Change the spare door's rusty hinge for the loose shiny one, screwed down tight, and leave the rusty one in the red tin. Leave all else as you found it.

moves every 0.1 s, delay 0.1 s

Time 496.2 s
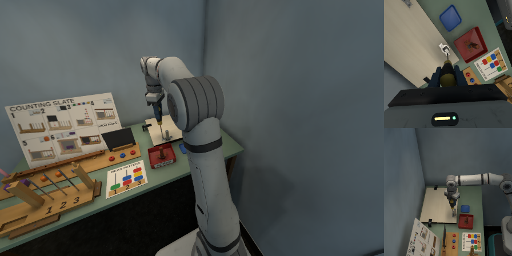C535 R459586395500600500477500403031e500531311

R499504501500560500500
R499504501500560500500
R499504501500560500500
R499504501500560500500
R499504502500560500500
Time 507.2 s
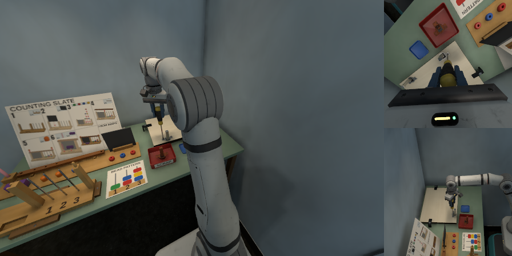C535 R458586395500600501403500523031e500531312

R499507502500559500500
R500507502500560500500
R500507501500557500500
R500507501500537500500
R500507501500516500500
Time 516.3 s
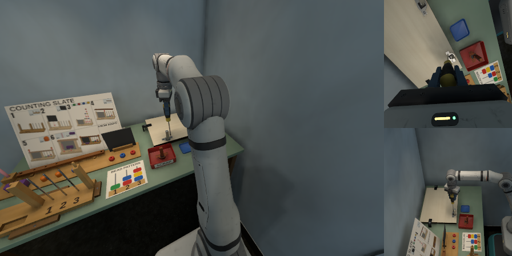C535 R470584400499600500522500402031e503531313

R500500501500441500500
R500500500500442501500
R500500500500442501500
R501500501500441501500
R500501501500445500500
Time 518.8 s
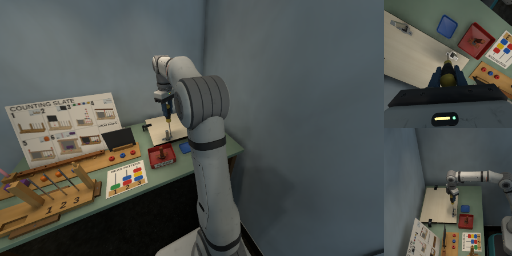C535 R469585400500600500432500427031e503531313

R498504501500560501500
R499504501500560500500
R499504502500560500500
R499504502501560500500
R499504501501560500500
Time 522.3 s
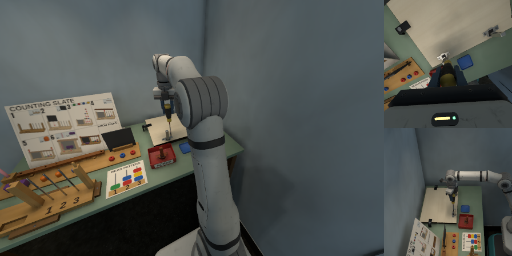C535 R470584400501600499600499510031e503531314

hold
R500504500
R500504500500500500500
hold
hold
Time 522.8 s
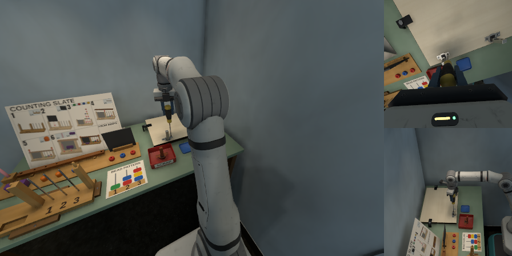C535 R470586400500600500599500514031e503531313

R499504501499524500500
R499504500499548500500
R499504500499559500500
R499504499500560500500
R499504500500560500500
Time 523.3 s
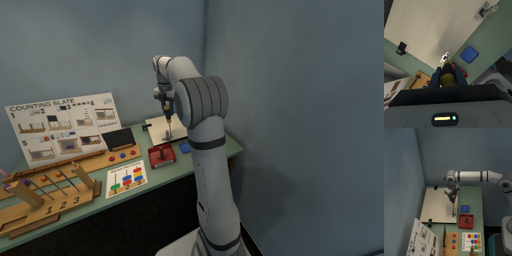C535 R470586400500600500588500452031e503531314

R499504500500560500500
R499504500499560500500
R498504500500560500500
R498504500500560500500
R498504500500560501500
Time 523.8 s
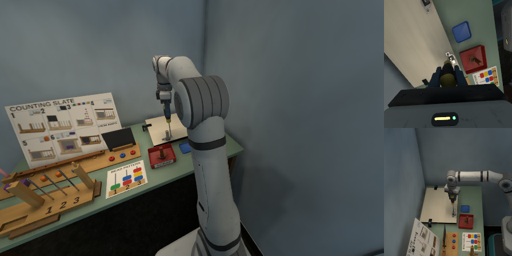C535 R469586400500600500489500401031e503531313

R499504501500559501500
R498504501500559501500
R498504502500560501500
R498504502500560500500
R498504502500560500500
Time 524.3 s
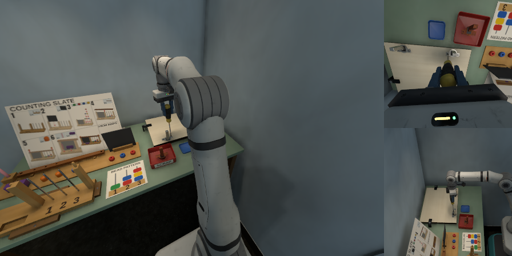C535 R469586400500600500408500462031e503531313

R499504501501560500500
R499504501501560501500
R499504502501560500500
R499504502500560500500
R500504502501560500500
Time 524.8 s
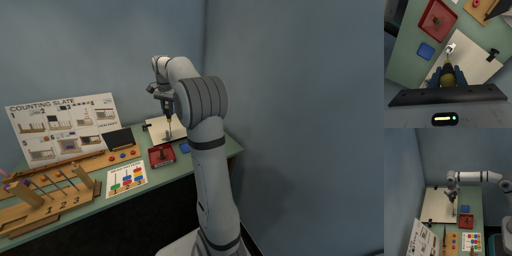C535 R469586400501600500422501563031e503531314

R500504501501560500500
R500503501501556500500
R500499501501536500500
R500495501501511500500
R500494501501480500500
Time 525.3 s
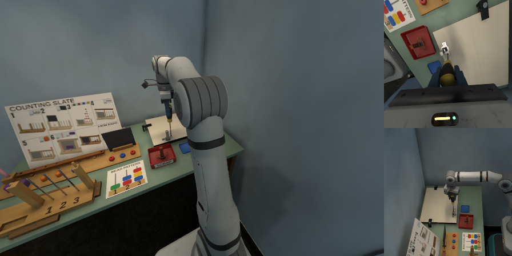C535 R469585400501600500484500599031e503531314

R499496500500455501500
R499498499500443501500
R500499500500441500500
R500499499500441500500
R499500499500442500500
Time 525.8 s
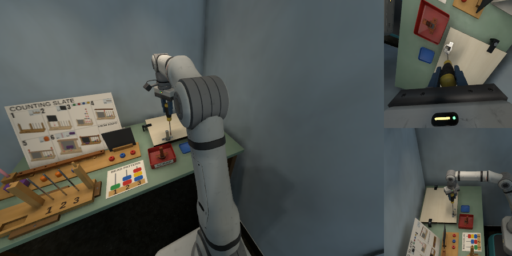C535 R469584400500600501415500553031e503531313

R500500499500442500500
R500499499500441500500
R500500499500441500500
R500500499500441500500
R501499499500441501500
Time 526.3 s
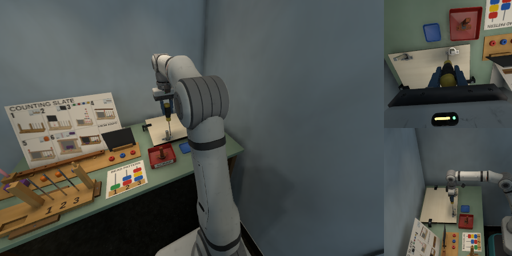C535 R469584400500600501418500442031e503531313

R501499500500441501500
R501500500500442500500
R501500500500442500500
R501500500500441500500
R501499500500441500500
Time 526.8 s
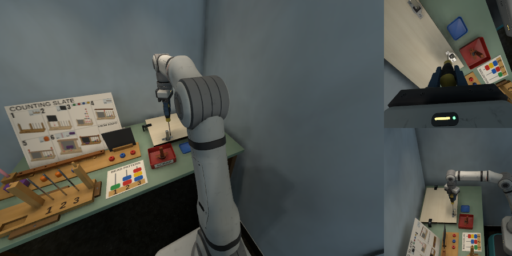C535 R469584400499600500500500400031e503531313

R501499500500441500500
R501500500500441501500
R501500500500441501500
R500500500500442501500
R500500501500442500500
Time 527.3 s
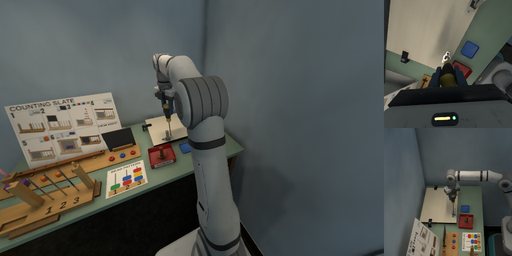C535 R470584400500600499588500453031e503531314

R500502501500445500500
R500505500500464501500
R500508500
R500505500500498500500
R500504500
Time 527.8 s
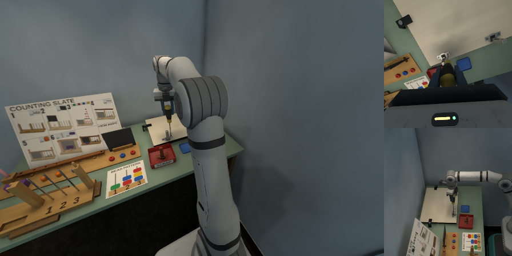C535 R470586400500600499599500514031e503531314

hold
hold
R500504500500524500500
R500504500500548500500
R499504500500559500500
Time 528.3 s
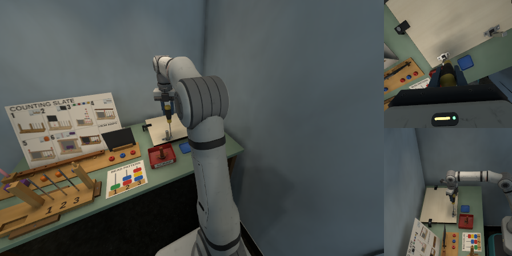C535 R470586400500600500600500492031e503531314

R499504500499560500500
R499504500499560500500
R499504500500560500500
R498504500500560500500
R498504500500560500500
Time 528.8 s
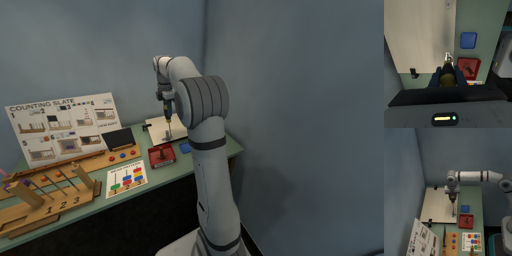C535 R470586400500600500531500405031e503531313

R498504500500560500500
R498504500500560501500
R499504501500560501500
R498504501500560501500
R498504501500560501500
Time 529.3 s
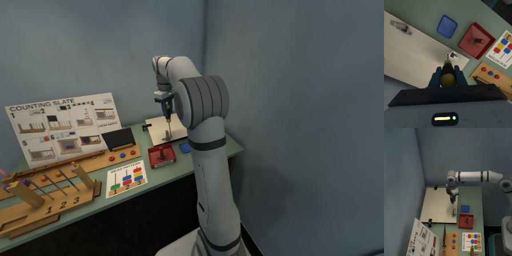C535 R469586400500600501440500420031e503531313

R498504501500559501500
R499504502500559501500
R499504502500560501500
R499504502501560500500
R499504502501560500500
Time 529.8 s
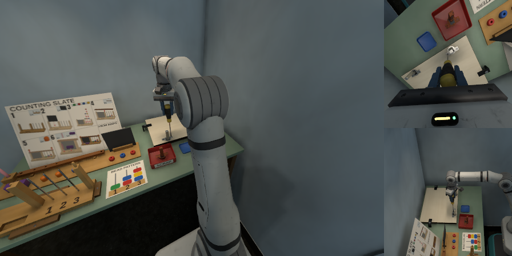C535 R469586400500600500401500514031e503531313

R499504502501560500500
R500504502501560500500
R500504502501560500500
R500503502501556500500
R500499501501536500500
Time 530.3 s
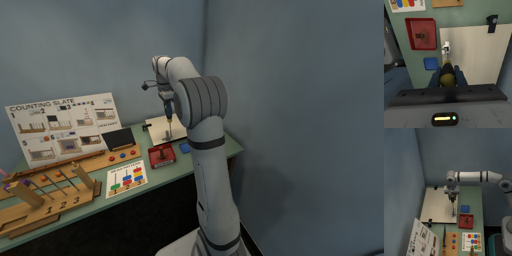C535 R469586400501600500464500593031e503531314

R500495501501511500500
R499494501501480500500
R499496500501456501500
R499498499500444501500
R500499499500441500500
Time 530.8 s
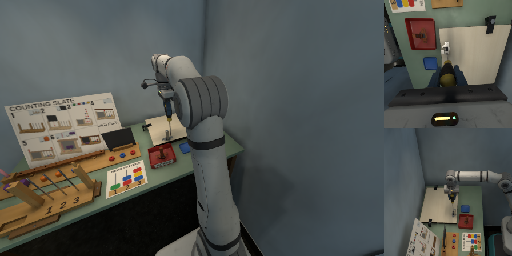C535 R469584400500600501437499578031e503531313

R500500500500441500500
R500500499500441500500
R500499499500441500500
R500499499500441500500
R500500499500442500500
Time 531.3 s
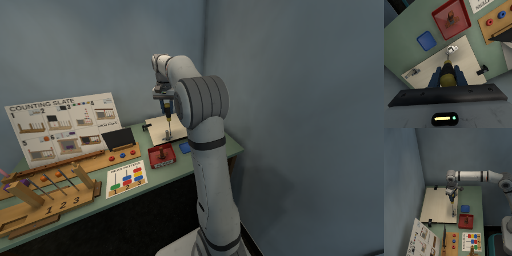C535 R469584400500600501400500492031e503531313

R500500499500442501500
R500499499500441501500
R501499500500441500500
R501499500500441500500
R501500500500441500500
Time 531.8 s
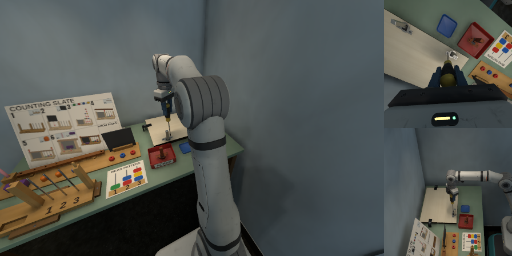C535 R469584400499600500469500405031e503531313

R501500500500441500500
R501500500500441500500
R501500500500442501500
R501500500500442501500
R501499500500441500500
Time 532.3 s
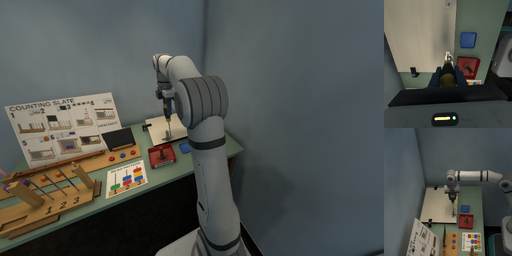C535 R470584400499600499568500427031e503531313

R500499500500441500500
R500500501500441501500
R500502501500445501500
R500505500500465501500
R500508500500487500500
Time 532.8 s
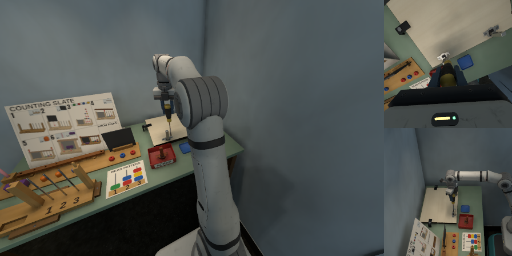C535 R470585400500600499599500512031e503531314

R501506500500498500500
hold
hold
R500504500500524500500
R500504500500548499500
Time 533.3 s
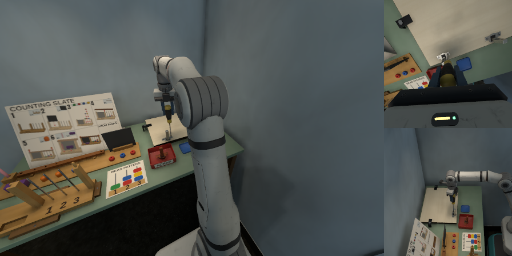C535 R470586400500600499600500502031e503531314

R499504500500559499500
R499504500499559499500
R499504499500559500500
R499504499500560500500
R499504500499560500500
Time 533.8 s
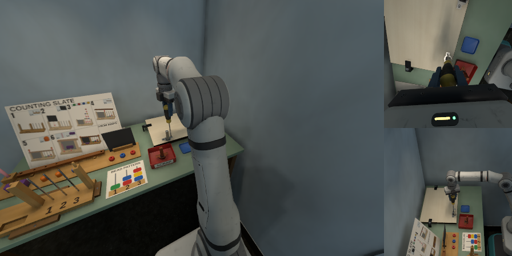C535 R470586400500600500560500420031e503531313

R499504500499560500500
R498504500500560500500
R498504500500560500500
R498504501499560501500
R499504501500560501500
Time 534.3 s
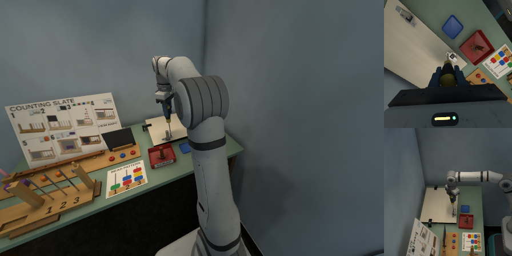C535 R469586400500600500449500414031e503531313

R498504501500560501500
R498504501500560501500
R498504501500560501500
R499504501501560501500
R499504502501560500500
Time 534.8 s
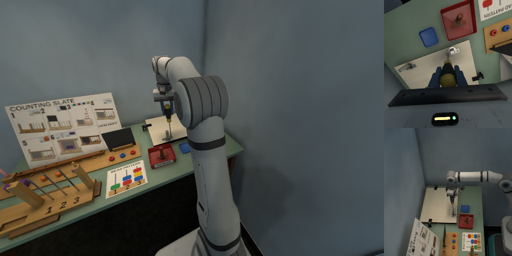C535 R469586400501600501400501504031e503531313

R499504502500560500500
R499504502500559500500
R500504501501559500500
R500504501501560500500
R500503501501556500500
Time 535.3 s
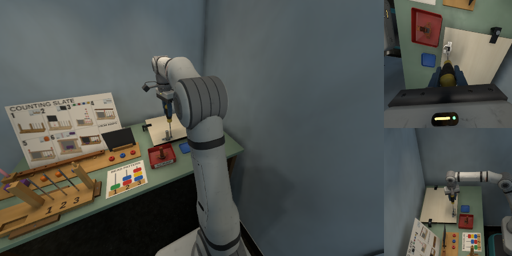C535 R469586400501600500446501584031e503531314

R500499502501536500500
R499495501501511500500
R499494501501480501500
R499496500501455501500
R500498499500444500500
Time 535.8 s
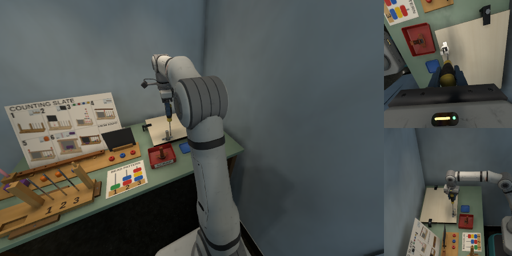C535 R469584400500600501454499589031e503531313

R500499499500442500500
R500499499500441500500
R500500500500441500500
R500500499500441500500
R500500499500441501500
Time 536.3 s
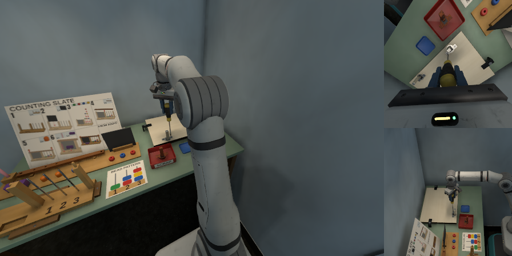C535 R469585400500600501400500503031e503531313

R500499499500442501500
R500499500500442500500
R501499499500441500500
R501500499500441500500
R501500500500441500500
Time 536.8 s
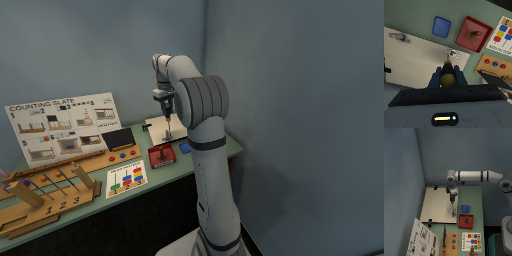C535 R469584400499600500449500414031e503531313

R501499500500441500500
R501499500500441500500
R501500500500441501500
R500500500500442501500
R501500500500442501500
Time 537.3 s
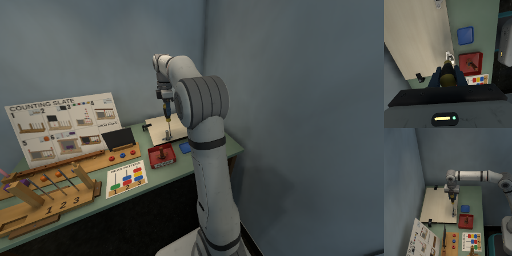C535 R470584400499600499551500414031e503531313

R501499500500441500500
R501500501500441500500
R500501501500441501500
R500502500500445501500
R500505500500465501500
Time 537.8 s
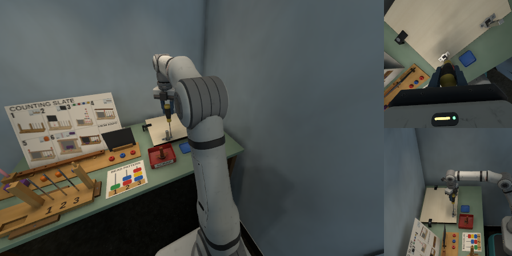C535 R470585400500600499600500502031e503531314

R500507500500487500500
R500506500500498500500
hold
hold
R500504500500524500500
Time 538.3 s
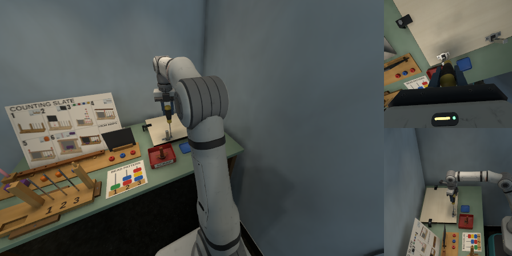C535 R470586400500600499599500514031e503531314

R500504500500548499500
R499504500500559499500
R499504500499559499500
R499504500500560500500
R499504499500560500500
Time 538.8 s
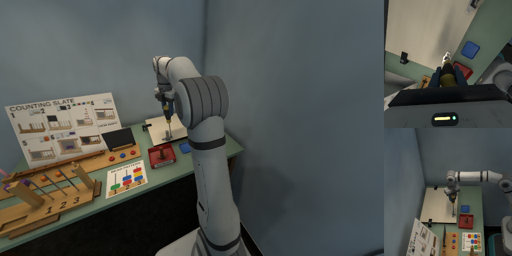C535 R470586400500600500576500435031e503531313

R499504500500560500500
R499504500499560500500
R499504500499560500500
R498504500500560500500
R498504500500560500500
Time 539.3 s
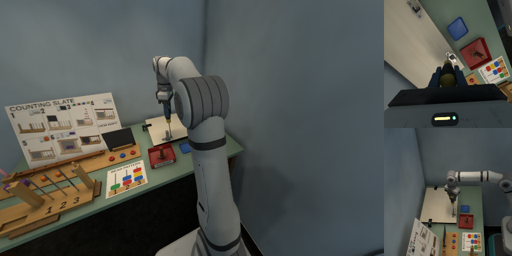C535 R469586400500600501479501402031e503531313

R498504501500560501500
R499504501500560501500
R498504501500560501500
R498504501500559501500
R498504501500559501500
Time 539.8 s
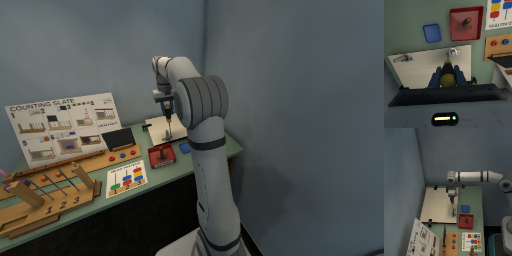C535 R469586400501600501404501472031e503531313

R499504501500560501500
R499504502501560501500
R499504502501560500500
R499504502501560500500
R500504502501560500500
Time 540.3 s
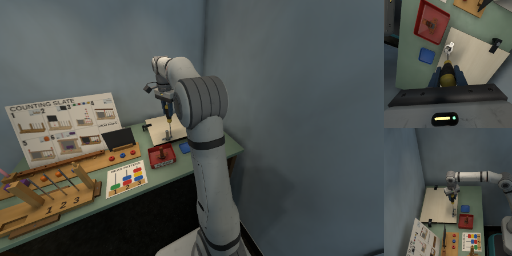C535 R469586400501600500429501571031e503531314

R500503501501556500500
R500499501501536500500
R499495501501511500500
R499494501501480501500
R499496500501455501500
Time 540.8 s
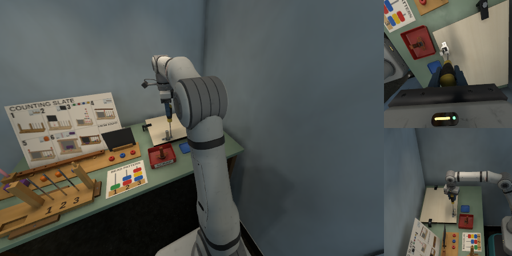C535 R469585400501600500480500598031e503531314

R500498499500444500500
R500499499500442500500
R500500500500441500500
R500500499500441500500
R499499499500441500500
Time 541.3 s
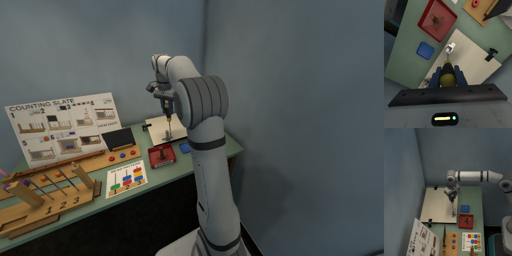C535 R469585400500600501403500524031e503531313

R500499499500441501500
R500499500499441500500
R501500499500442500500
R500500499500442500500
R501499499500441501500
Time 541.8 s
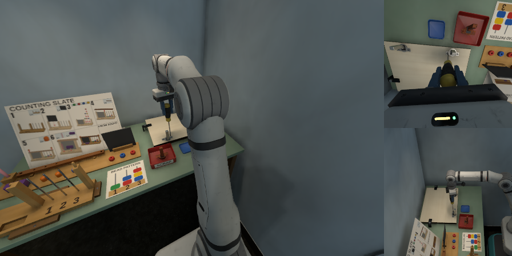C535 R469585400499600501425500434031e503531313

R501499500500441500500
R501500500500441500500
R501500500500441500500
R501500500500441501500
R501499500500441501500
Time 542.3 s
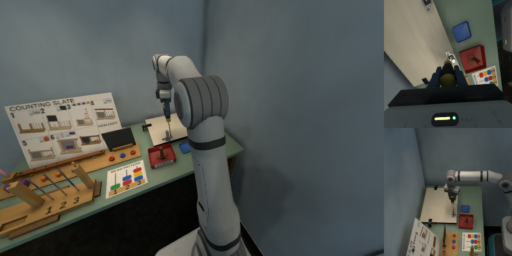C535 R469585400500600500522500402031e503531313

R501499500500442501500
R500500501500442500500
R500500500500441500500
R500501500500441501500
R501502500500445501500
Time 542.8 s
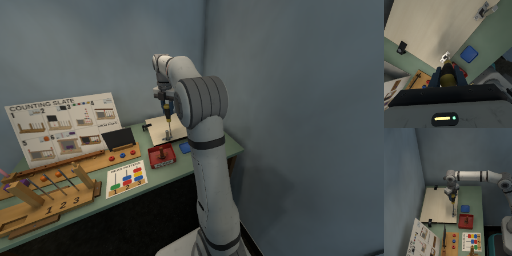C535 R470585400500600499596499472031e503531314

R501505501500465500500
R500507500500486500500
R499506500
hold
hold
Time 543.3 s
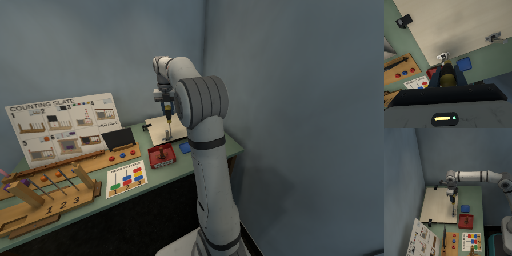C535 R470586400500600499599500515031e503531314

R500504500
R500504500500505500500
R500505500500524500500
R500506500500545500500
R500506500499557500500
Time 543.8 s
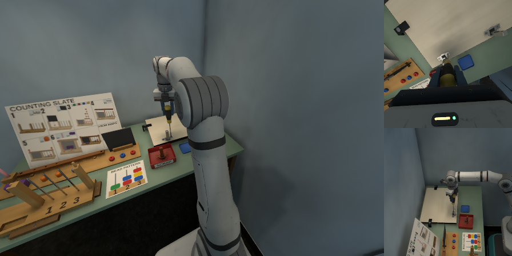C535 R470586400500600500598500482031e503531313

R499507500499559500500
R499507500499559499500
R498507500499559499500
R498507500499560500500
R499507500499560500500
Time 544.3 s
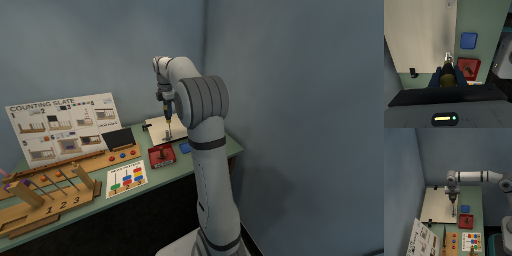C535 R470586400500600500543500410031e503531313

R498507500499559500500
R498507500499559500500
R498507500500559500500
R498507501500559501500
R498507501500560501500
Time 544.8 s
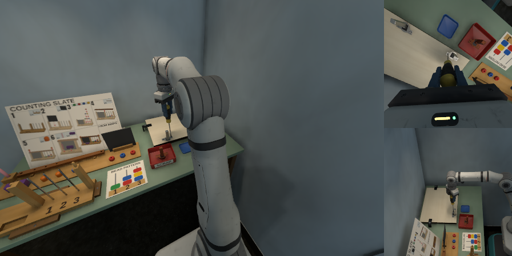C535 R469586400500600501442501418031e503531313

R498507502500560501500
R498507502500559501500
R499507502500559501500
R499507502500559501500
R499507502500559501500
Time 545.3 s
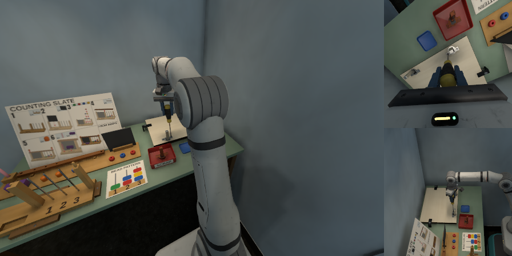C535 R469586400501600501402501521031e503531314

R499507502500560500500
R499506501501560500500
R499507501501559500500
R499507502501556500500
R499507502500537500500
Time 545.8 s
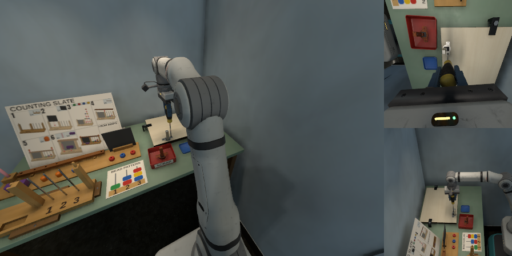C535 R469586400501600500468500595031e503531314

hold
hold
hold
R500507502500519500500
R500507502500535500500
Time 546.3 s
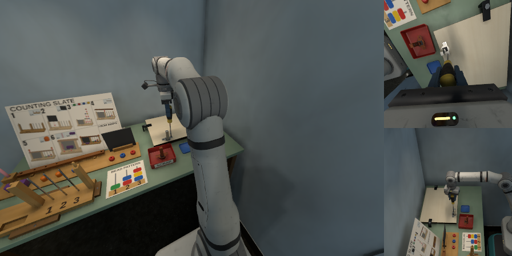C535 R469586400501600500482500598031e503531314

R500507501501542500500
R500507501501540500500
R500507501500527500500
hold
R499507502500505500500
